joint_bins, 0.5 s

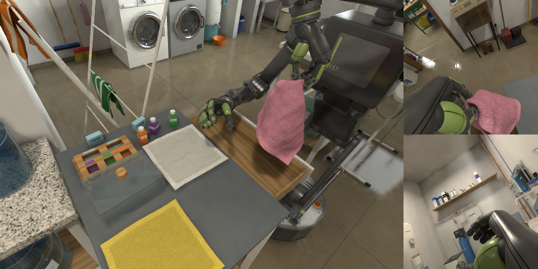R joints 20 16 -15 95 87 -10 -4, 610 -102 1060, 53 84 -8, 73 -41 55, 47, tips 15 16 124, 21 78 125, 4 78 125, -12 78 122, -28 79 109. L joints 130 -7 -113 57 123 -116 161, 479 1 1212, 14 -14 -98, 27 -95 17, 0, tips 22 -52 118, 21 -68 125, 5 -43 123, -13 -50 121, -28 -52 109. Torso joints 447. Base. Camera 982 231 1495, -48 -53 -70, -78 62 6

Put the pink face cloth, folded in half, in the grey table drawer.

123 126 108 122 116 171 171 77 128 131 128 128 122 128 129 123 128 128 122 128 128 122 128 128 127 128 127 128 128 128 0 128 128 128 128 128 128 128 128 128 128 128 128 128 128 128 128 128 128 128
